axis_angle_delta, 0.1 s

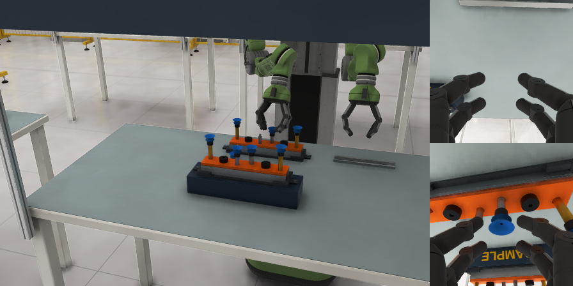R 470 -38 103, 45 -6 -89, 13 99 0, 41, tips 18 -30 146, 18 27 146, -18 27 147, -18 -28 147. L 542 260 147, 42 0 -91, 0 100 0, 40, tips 19 28 147, 18 -28 146, -18 -28 146, -18 28 146. Base. Camera 1905 266 726, -85 -31 -42, -33 94 -3

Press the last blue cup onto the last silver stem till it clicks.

right position: -0.2 0.0 2.0; rotation: -0.05 0.21 -0.98 0.2; gripper: 3.8; thumb: 0.0 0.2 0.0; index: 0.0 0.0 0.0; middle: 0.0 0.1 0.0; ring: 0.0 0.1 -0.1
left position: 0.0 0.0 0.0; gripper: 4.0; index: 0.0 0.0 0.0; middle: 0.0 0.0 0.0; ring: 0.0 0.0 0.0
base: 0.0 0.0 0.0
